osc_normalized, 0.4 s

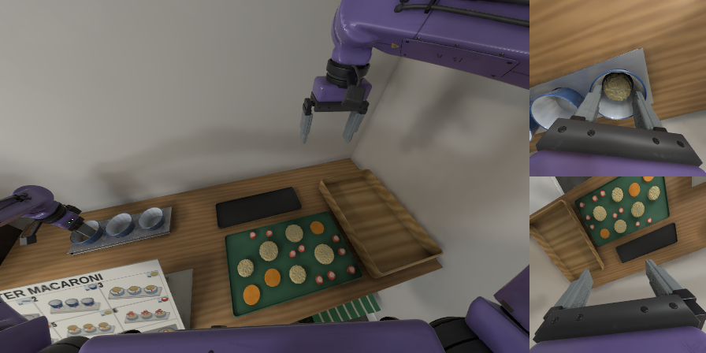R 467 -160 1278, 0 0 -100, 0 100 0, 94. L 438 676 882, 0 0 -100, 30 95 0, 55. Base. Head -2 49. Camera 128 -3 1530, 65 -3 -76, -4 -100 0

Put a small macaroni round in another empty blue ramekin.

[0.000, 0.000, 0.000, 0.000, 0.000, 0.000, -1.00, -0.002, -0.093, 0.198, 0.000, 0.002, 0.013, -0.18, 0.000, 0.000, 0.000, 0.000, 0.000]
